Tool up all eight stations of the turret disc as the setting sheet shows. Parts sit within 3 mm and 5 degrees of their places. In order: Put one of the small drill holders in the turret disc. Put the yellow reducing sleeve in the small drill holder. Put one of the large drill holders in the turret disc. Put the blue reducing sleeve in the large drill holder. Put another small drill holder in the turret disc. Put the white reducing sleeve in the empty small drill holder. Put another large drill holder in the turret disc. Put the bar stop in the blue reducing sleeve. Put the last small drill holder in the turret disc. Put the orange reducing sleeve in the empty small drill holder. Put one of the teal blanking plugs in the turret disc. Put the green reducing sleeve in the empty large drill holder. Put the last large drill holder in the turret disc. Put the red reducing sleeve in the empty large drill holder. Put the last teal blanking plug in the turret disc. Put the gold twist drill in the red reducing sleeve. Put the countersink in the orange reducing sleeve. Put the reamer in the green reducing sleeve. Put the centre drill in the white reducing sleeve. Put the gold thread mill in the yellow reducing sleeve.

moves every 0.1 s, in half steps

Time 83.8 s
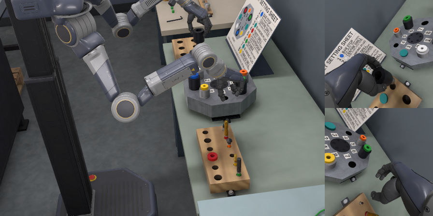C535 R542713567502600499584499555041t515519625i523575625m506575625r490540565l479540559e452692531 L525703682499600500406499534040t515481625i524426625m506426625r490457556l478458551e437693696

R455514399500504503500 L553490434e546480496
R455514399501504501500 L551490436e549478493
R457516401501504501500 L550490435e550476488
R457522403 L550490435e553474485
R457528406499502501500 L551490436e553474483
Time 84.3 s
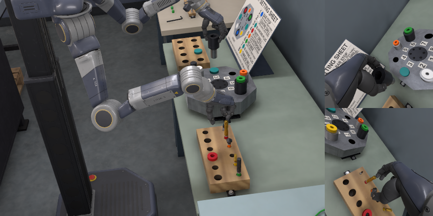C535 R530718540501600500586499552041t515519625i523575625m506575625r490540566l479540559e438696528 L540703664499600500406499534040t515481625i524426625m506426625r490457556l478458551e450687693

R461544412 L551494436e551472478
R464560423501502501500 L551498436e549470474
R475572446 L546504439
R485576471 L541510448
R492562488 L528516466
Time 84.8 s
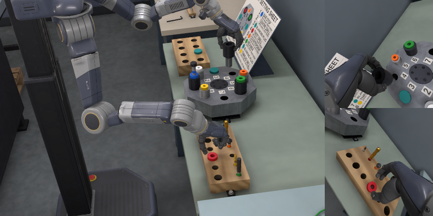C535 R523735523500600501586500551041t515519625i523575625m506575625r490540566l479540559e430699531 L554705646499600500406499534040t515481625i524426625m506426625r490457556l478458551e463680685

R496542499 L512518484
R497520503 L501508496
hold
R496500502
hold
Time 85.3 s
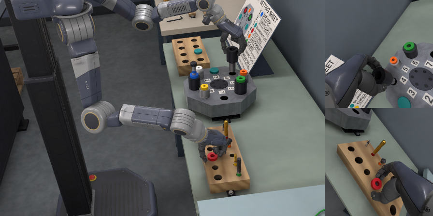C535 R522741522500600500586500551041t515519624i523575625m506575625r490540566l479540559e430700532 L556709644499600500406499533040t515481625i524426625m506426625r490457556l478458551e463680684

hold
hold
L496492502
hold
L496492502
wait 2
R499502501t500504500i500496500m500496500 L499504501
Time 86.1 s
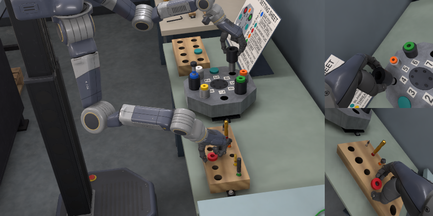C535 R522741522500600500586500551041t515519624i523575625m506575625r490540566l479540559e430700532 L555709644499600500406499533040t515481625i524426625m506426625r490457556l478458551e463680684

Rt500505500m500495500 L499518501
Ri500495500m500495500 L499530501
Rt500506500i500495500m500495500 L497536500
Ri500501500m500495500 L497544500
Rt501508498i500497499m500497499 L499546499
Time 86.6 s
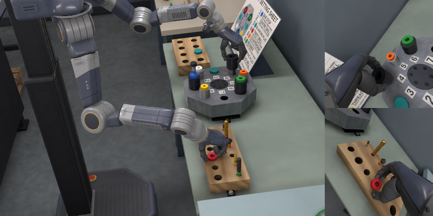C535 R523741522500600500586500551034t515521625i524571626m506569626r490540566l479540559e430699532 L556719645499600500406499533040t515481625i524426625m506426625r490457556l478458551e461683682

R497504500t502522494i499489497m500491496r500500498l500500498 L497536500
Rt504533487i498483495m499485493r500500497 L497522500
Rt504536486i498482495m499483493r500500497l500500497 L497506500
Ri498480494m499482493r500500497
Rr500500497l501501498
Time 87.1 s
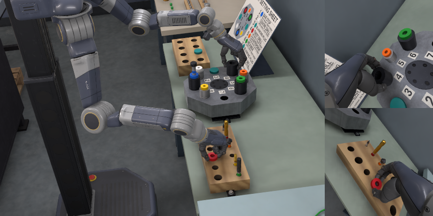C535 R523741522500600500586500551026t516527624i524569625m505567625r490540562l479540556e430699532 L556726645499600500406500533040t515481625i524426625m506426625r490457556l478458551e459685681

Rt503534486r500500497l501501498 L497498500
R496498502r500500497l500501498 L497504500t503469491i498517496m500514496
R496484502 L497502500t501489498i499506499m500505499
R497462500r500501497l500500498 L496500502t500501500i500499500m500499500
R499436501 L496498502t500502500i500498500m500498500
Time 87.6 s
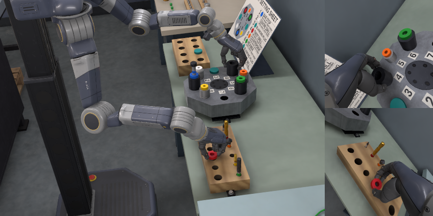C535 R522738522500600501586500551026t515527624i525568625m505567625r490541558l479541553e430699531 L556726644499600500406500533043t514483625i524425626m506425626r490457556l478458551e460685681

R501420508l500501498e510488477 L496494502t500502500i500497500m500497500
R506424532e514488481 L496478502t500503500i500496500m500496500
R514434560t504535485r499501499e519492490 L496462502t501506500i500494500m500494500r500502504l500501504
R519450584e523496501 L495452509t501503500i500497500m500496500r500501503l500501503
R522462596e527496505 L490452518i500500499m501499500r500502506l501502505
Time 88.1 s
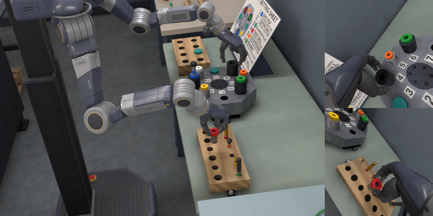C535 R526720534500600500586500550026t515527624i525568625m505566625r490542556l478542551e434697529 L555719645499600500406500533055t515489625i524418626m506419626r490458559l478459553e460683683

R523472601e530496508 L480462538t500499500i500501500r500501504l500500503
R523476601e533494508 L468480557r500500504l500500503
R525478602e539492508 L459496571t500499500r500500502l500500502
R525480602e543490509 L455506578r500500502
R522480602e549486511 L457514579r500500502l500500501
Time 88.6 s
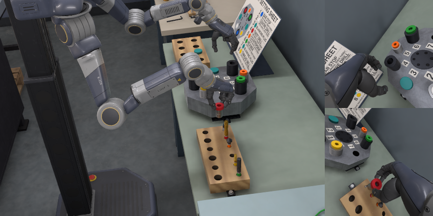C535 R533714562500600500586500551025t515527624i525568625m505566625r490542556l478542551e444696531 L547714661500600500406500533053t515488625i524419626m507419626r490459564l478460558e452688689

R523480601e552482514 L458518578r500500502l501500501
R525480599e556480518 L458520578r500501501
R523482601e560478523 L457520576
R523480601e561474527 L457520576l500501501
R523480598e562470533 L457520576
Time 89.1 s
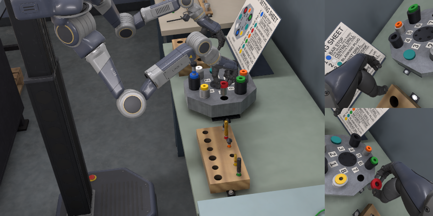C535 R541710590500600500586500551025t515527624i525568625m505566625r490542556l478542551e459690536 L536720682500600500406500533053t515487625i524419626m507419626r490460566l479461559e439693694

R523480598 L457522576
R523480601 L458524575e467506513
R525480599 L459530573
R523480598 L460536569
R523480598 L469540553
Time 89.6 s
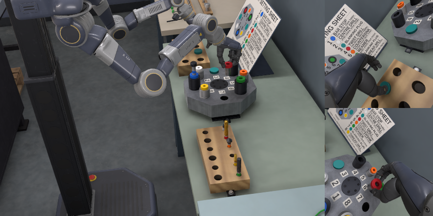C535 R548705617499600500586501551025t515527624i525568625m505566625r490542556l478542551e475680550 L525728703500600499406500534053t515487625i524419626m507419626r490460566l479461560e430696696

R523484598i496480493r500501500 L478542537
R523492595 L487538518
R523500589 L495528503
R515514564 L498514496
R508522536
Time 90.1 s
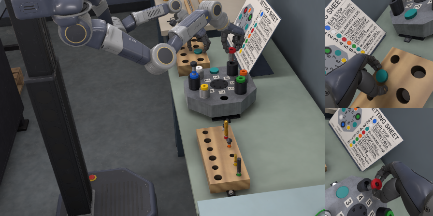C535 R555705642499600500586501551026t515527624i524568625m505566625r490543556l478542551e483669569 L523737708499600499406500533053t515487625i524419626m507419626r490460566l479461560e428697694

R504516511 L498498496
R499504499
hold
Rt503535485
hold
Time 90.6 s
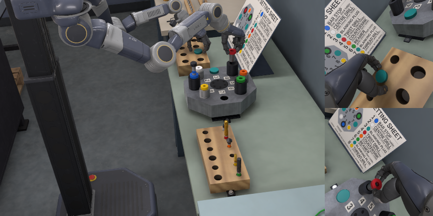C535 R555707644500600500586500551026t515527624i524568625m505566625r490543556l478542551e483669571 L523737708499600500406500533053t515487625i524419626m507419626r490460566l479461560e428697694

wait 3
L498498496
hold
L498498496
hold
hold
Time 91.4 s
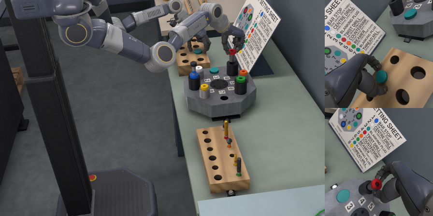C535 R555707644500600500586500551026t515527624i524568625m505566625r490543556l478542551e483669571 L523737708499600500406500533053t515487625i524419626m507419626r490460566l479461560e428697694

R501504499 L499500499t500496500i500504500m500505500
R501510499 L500502500t500495500i500505500
R501514499t502534486m501483493 Li500505500m500506500
R499516499e503498500 Lt500496500i500505500m500506500
R497522497 Lt500496500i500505500m500506500
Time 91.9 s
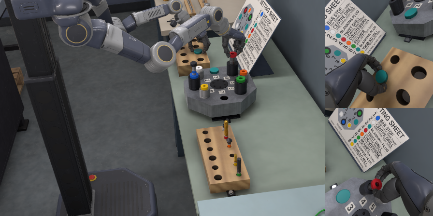C535 R556711644500600500586500551026t513527624i524568625m506567625r490543556l478542551e483670571 L523738708499600500406500533040t515482625i524426626m507428626r490460566l479461560e428697694

R498526496 Lt500496500i500506500m500506500
R497528497 Lt500495500i500506500m500506500
R499526499 Lt500499500i500501500m500501500
R497522497 Lt501484496i499507498m499507497r500499499l500499499
R497514497 Lt502470491i498514496m499514494r500500497l501500497
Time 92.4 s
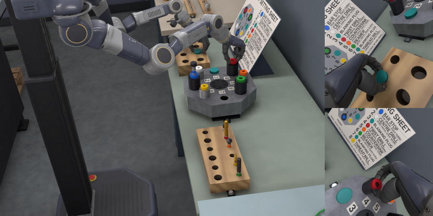C535 R556719644500600500586500551026t513527624i524568625m506567625r490543556l478542551e481672571 L523738708499600500406500533034t515480625i524430626m506431626r490460566l479461559e428697694

R497506497t505534486 Lt504460485i498520494m499519492l501500497
Lt504462485r500500497l501499497
Lt504461485i497521494m500520492r500500497l501500497
L500498497t504462485i497521493r500500497l500500498
Lt503469490i497518495m499517494r500500497l500500498
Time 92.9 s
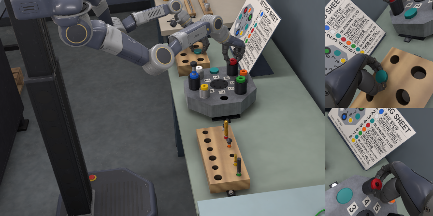C535 R556719644500600500586500551026t514527624i524568625m506567625r490543556l478542551e481672571 L523738708499600500406500533032t515478624i524431625m507431625r491460560l479461554e428697694

Lt502472492i498515496m499515495r500500497l500500498
Rt502518495i498489497m500491497 L499490499t503472491l500499498
R498500496t499500500i500499500m500499500 L499476499r500499498
R498498496t500499500i500502500m500502500 L499456499
R498496496t500498500i500503500m500503500 L497436497m499515494r499499499l500499499
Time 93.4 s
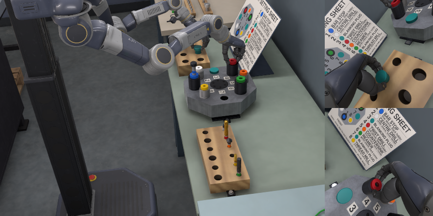C535 R556719644500600500586500551031t514524624i524569625m506568625r490543556l478542551e481672571 L523731708499600500406500533032t515478624i524431626m507431626r491459557l479460552e428696695

R498484496t500498500i500504500m500504500 L500432484
R497464495t500494500i500506500m500506500r500499502l500499501 L505442464t503468489i497517495m499517493r499499499l500499499
R493454475t501496500i500504500m500504500r500499504l500500503 L509456441500502500500t504464487i497519494m499518492r500498499
R488456444t501498500i500501500l500499503 L512468423t504461484i497521493m499520491
R482470418r500499506l501498506 L513480410e512500489
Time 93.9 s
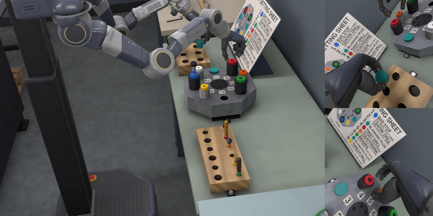C535 R554710636500600500586499550040t515519624i524575625m506574625r490541560l478541554e481673566 L526719694499600500406500534032t515478624i523430625m505432625r490457556l478458551e431696695

R480482402 L514488403500502500500t504461485
R478494395501500499500r500499505e470534425 L514492406
R478502395r500500502l500500502e463534427 L515496407500502500500t503468489i498518495m501516494r500499499
R478506395 L515498407500504500500t502472491i498515496m501514495
R479506396499500499500r500500501 L515496407
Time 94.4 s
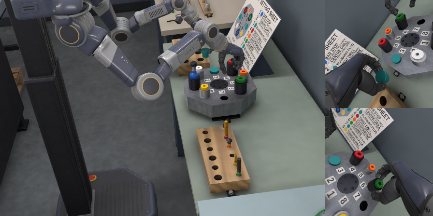C535 R549709608502600501586498550040t515519624i524574625m506574625r490541565l478539559e471683546 L530718668499600500407499536032t515478624i523430626m506431625r490457555l478458551e436696691

R479506396 L514496408
R478506395501500499500 L513496407500504497500
R478506395 L514498408
R479506396e454518462 L514498408500504500500
R479506396500500500500e455514466 L514498408
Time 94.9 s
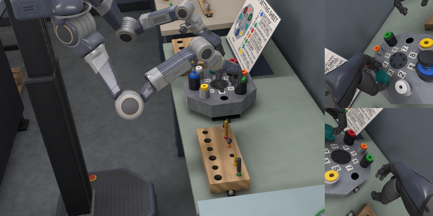C535 R543711579503600502586496550040t515519624i524574625m506574625r490540566l478539560e456691534 L534717642499600500408499539032t515478624i523430626m506431625r490457555l478458551e444694685

R479508396e454514473 L514496408500502500500
R480510399501500499500e456512477 L514496408499502499500
R480514399 L514498408499502499500t502470490i498517495m500516494
R480524408 L514500408500502500500t503468490
R482534423 L513502410500502500500t503466488i498518494m499517493
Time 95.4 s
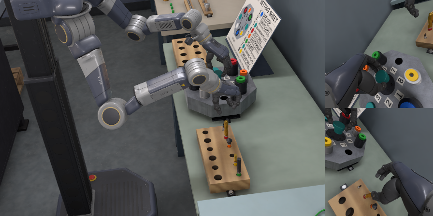C535 R538716552504600503586495550040t515519624i524574625m506574625r490540566l478539560e444695529 L538717617499600500409499541032t515478624i524431625m507431625r490457555l478458551e456689676

R488548450 L513508413499502499500t504463486i498520494m499519492e540472461
R494562479 L515514417t504461484i498521493m499520491
R497562497 L510520434t504461485
R497548503499500499500 L505526461m499520492
R497528503 L500522484
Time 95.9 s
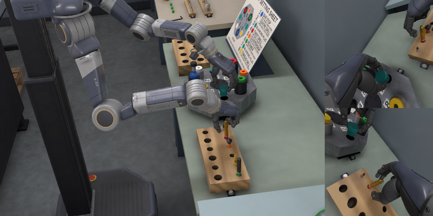C535 R537731547504600503586495550040t515519624i524574625m506574625r490540566l478539560e438697532 L542723599499600500409499541031t515478624i525431625m506432625r490457555l478458551e463684666

R497510503 L498510496t504464487i496519494m500518493
Lt503472491i497515496m500514495
hold
hold
hold
hold
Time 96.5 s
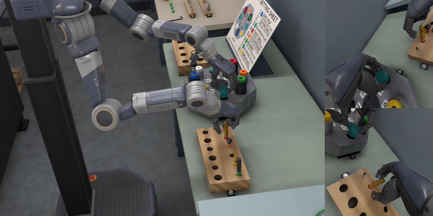C535 R537732547504600503586495550040t515519624i524574625m506574625r490540566l478539560e438698532 L542724598499600500409500541032t515478624i524431625m506431625r490457555l478458551e463684665

R497496503 L498498506
R499496504
hold
L497498503
hold
hold
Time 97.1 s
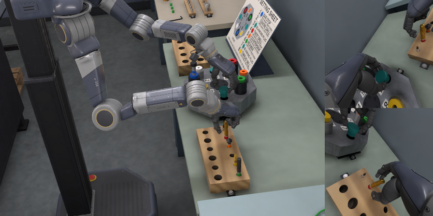C535 R537732547504600503586495550040t515519624i524574625m506574625r490540566l478539560e438698532 L542724599499600500409500541032t515478624i524431625m506431625r490457555l478458551e463684666

L499502501
L499508501
L499510501
L499508501
L497508500
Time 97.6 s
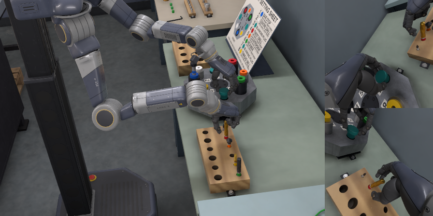C535 R537732548504600503586495550040t515519624i524574625m506574625r490540566l478539560e438698532 L542726599499600500409500542032t515478624i524431625m506431625r490457555l478458551e463684665

L496510502
L497510503
L497512503t502470490i497517495m500515494
L497516503t503466488i497519494m500517493
R499500501 L497520503t504463486i497520493m500519492
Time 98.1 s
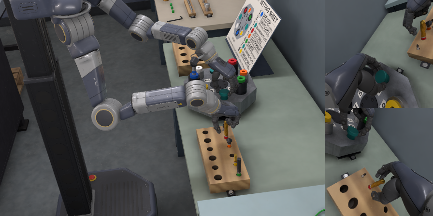C535 R537732548505600503586495550040t515519624i524574625m506574625r490540566l478539560e438698532 L542728599500600499409500541032t515478624i523431625m506432625r490457555l478458551e462685665

L496522502t505461485i498521493
L496522502
L495524503
L499500501500500500500
L497498503501500501500
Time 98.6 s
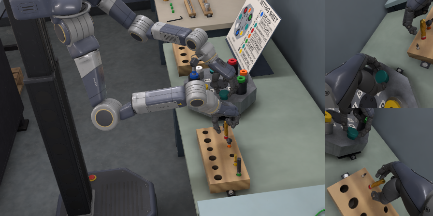C535 R537732548504600503586495550040t515519624i524574625m506574625r490540566l478539560e438698532 L542729599500600499409500541032t515479624i525432625m507432625r490457555l478458551e462685665

hold
hold
hold
hold
L496498502t504467489i497516495m499515494
Lt501487497i499506498m500506498
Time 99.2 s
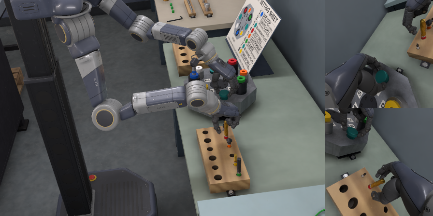C535 R537732547504600503586495550040t515519624i524574625m506574625r490540566l478539560e438698532 L542729599500600500409500541032t515479624i525431625m507432625r490457555l478458551e462685665

L495494503t500501500i500499500m500499500
L495488503t500502500i500498500m500498500
L493478502t500503500i500498500m500498500
L493472502t500504500i500497500m500497500
L496482502t500504500i499495500m500495500r500501502l500501501
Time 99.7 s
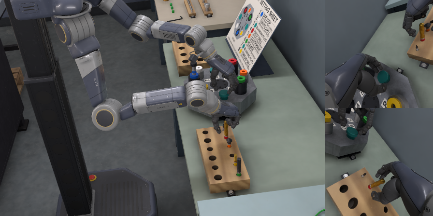C535 R537732548505600503586495550040t515519624i524574625m506574625r490540566l478539560e438698533 L541724599500600500409500541041t515483624i525427625m507427625r490457555l478458551e462685666

Lt500502500i499496500r500502506l501502505
Lt500499500m499498500r500502504l500501504
Lr500501506l500501503
Rt500504500i500496500m500496500 Lr500501505l501502503
R499500501t500505500m500495500 Lr500501505
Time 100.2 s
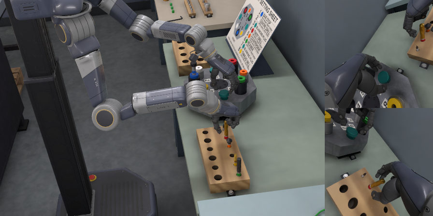C535 R537732548504600503586495550036t515521624i524572625m506572625r490540566l478539560e438698532 L541724599500600500409500541044t515483624i524424625m506424626r490460564l479462557e462685666

R499502501i499496500m500495500 Lr500500502l501501502
Rt500504500i500496500m500495500 Lr500500501l500500501
Rt500503500i500496500m500495500
Rt500504500i500496500m500495500 Ll500499501
Rt500504500i500496500m500495500
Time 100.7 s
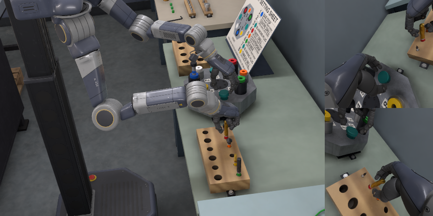C535 R537732547504600503586495550023t515527624i524566625m506564625r490540566l478539560e438698533 L541724599500600500409500542044t515483624i524424625m506424626r490460566l479461559e462685666

Rt500504500i500496500m500495500 Ll500499501
Rt500504500i500496500m500495500
Rt500504500i500496500m500495500
Rt500504500i500496500m500495500
Rt500504500i500495500m500497500
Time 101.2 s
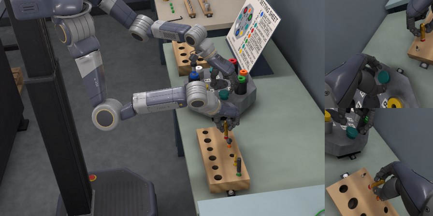C535 R537732548505600503586495550010t515533624i524559625m506557626r490540566l478539560e438698533 L541724599500600500409500541044t515483624i524424625m506424626r490460566l479461559e462685666

Rt500504500i500495500m500500499
Rt500504500i500497500
Rt500503499i499498499m500497499
Rt501507497i498496498m500493498r500500497l501500498
Rt501509497i498495498
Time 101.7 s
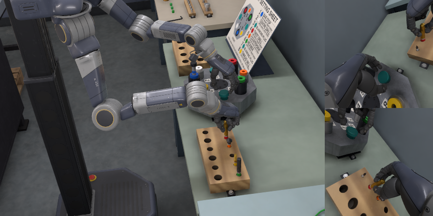C535 R537732548504600503586495550006t515535624i523558625m506555625r490540565l479539558e438698533 L541724599500600500409500541044t515483624i524424625m506424626r490460566l479461559e462685666

Ri499495498r500500497l501500497
Rm500496498r500500497
Rr500500497l501500498
Rr500500497l500500498
Lt500496500i500504500m500505500
Rr500501497l500500498 Lt500488500i500512500m500513500
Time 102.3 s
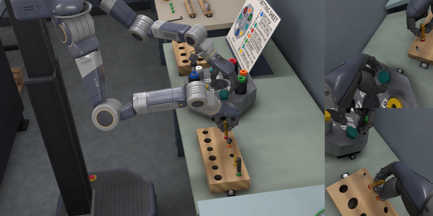C535 R537732547504600503586495550006t515536624i524558625m506555625r490540560l479539555e438698533 L541724599500600500409500542042t515482624i524425625m506425626r490460566l479461559e462685666

L497500503t500488500i500512500m500513500
Rr500501498l500501498 L497502503t500489500i500512500m500511500
L499502501t500496500i500505500
Rr500501498 L499502501t500497500i500504500
Rl500501499 L496504502m500502499
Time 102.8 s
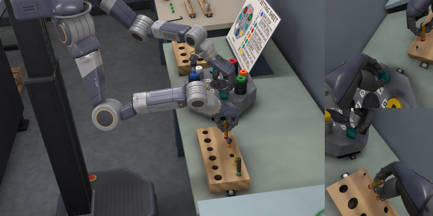C535 R537732548504600503586495550006t515536624i524558625m506555625r490541557l478540552e438698533 L541725599500600500409500542014t515469625i524439625m506440626r490460566l479461559e462685665

L495514503t501492498i499505499m500504498r500500499l500500499
Rr499501499l500501499 L493524505501500501500t501486495i498508497m500507497r500500497l501500497
L490534505t499500500i500499500m500498500r500500501l500500501
L488544508t499505502m500496502
Rt500510497i499494498m499494498r500501500 L488548508502500504500t499508503i501494503m500494503l500500502
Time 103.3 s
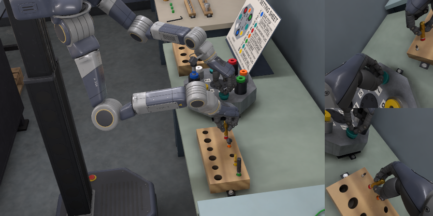C535 R537732547505600503586495550006t516536624i524558625m506556625r490542556l478542551e438698533 L541727599501600499409502542000t516459622i523445623m506445623r490460566l479461559e461686665

Rt500511496i499493497 L489550509t500505502i501496502m500497502
Rt500512496m500493497 L488546508t500499500i500499501m500500501r500500497l500500498
L488548508m500501500l501500497
Rt501511496i498493498 Lt500501500m500501500r500500497
L488548508t500502501i501499501m500499501r500500497l501500497
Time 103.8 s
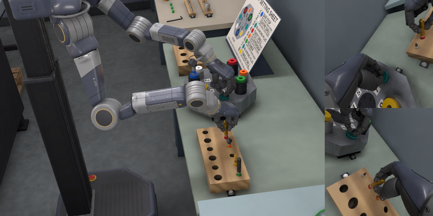C535 R537732547505600502586494550005t515537624i524558625m506556626r490543556l478542551e438698532 L541729599502600498409503542000t515460622i523444624m506444624r490460563l479461557e460686665

Lt500503502i501498501
Lr499499498l500499499
R499496501 L488544508m500498501
R499482501 L493524505t500507502i501495501m500496501r500499501l500500501
R499462501 L499502501t499513502i501491501m500491501r500500502l500500502
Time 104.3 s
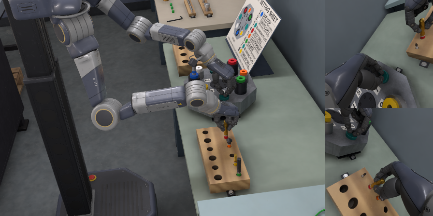C535 R537731548504600502586495550005t515537624i524558625m507556626r490543556l478542551e439698532 L541729599501600499409501542001t516459623i523444624m506443624r490459561l479460556e461686665

R500434503 L499484501t499516502i501487501m500488501r500501505l500500503
R498414509 L495468506t499515501i500488501m500489501r500501503l500500502
R498416530 L489456522t500507500i500494500m500495500r500500502l500500502
R503428554 L488456540499500499500i500499500r500500501
R512444577 L487464560494500500500l500501501e486510541
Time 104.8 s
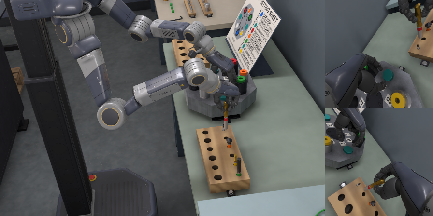C535 R538712553505600503586495550005t515537624i524558625m507555626r490543556l478542551e445694529 L540721603500600500409500542031t515476624i524430625m506430625r490460566l478460559e461686668

R516456591 L486474573492500501500e475516547
R516464597 L484482579492498501500e464520543
R515470598 L482486580490498499500t500499500
R513474600 L481490582489500498500
R513474600e554474524 L481494582487500499500
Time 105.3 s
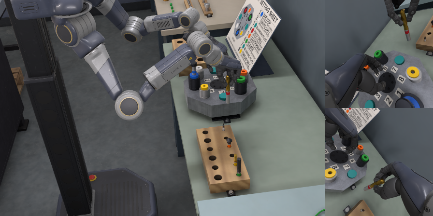C535 R543703580504600502586495550005t515537624i524558625m507555626r490543556l478542551e458689533 L537716624501600490409505541030t515476624i524431625m506431625r490460566l478461560e450692680

R515474598e557470526 L481496582486498501500
R517474598e556468536 L484496582484498500500
R516474600e555468543 L484496582484498500500
R515472598e553466549 L482496580484498500500
R513472597e549462554 L481496582484498500500
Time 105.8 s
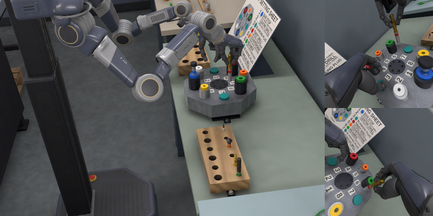C535 R548696607504600502586495550005t515537624i524558625m507555626r490543556l478542551e473680544 L533715646501597476408511538030t515475624i524431625m506431625r490460566l478461560e438697685

R515472598e545460558 L481494582484498500500
R515476598e542458564 L482496580484498500500
R515480598 L482496580484498500500
R514486595 L482496580487498499500
R514494587 L484496579487498499500
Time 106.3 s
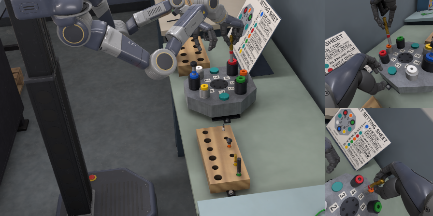C535 R553691635504600502586496550005t515537624i524558625m507555626r490543556l478542551e484669562 L528714669503592462407517534030t515475624i524431625m506431625r490460566l478461560e432698689

R510508562 L484496579489498501500
R504518535 L482494578490498499500
R501514511 L482494572493500499500
R499504499 L484494563494500500500
L489496549496500502500
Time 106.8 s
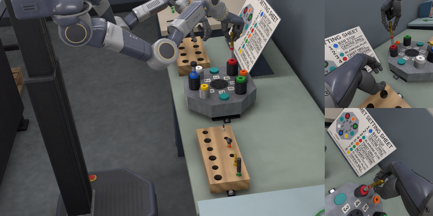C535 R555694645504600502586495550005t515537624i524558625m507555626r490543556l478542551e485666569 L524713690504588453407520531030t515475624i524431625m506431625r490460566l478461560e432696694

L492498533497500500500
L494498516
hold
hold
hold
hold
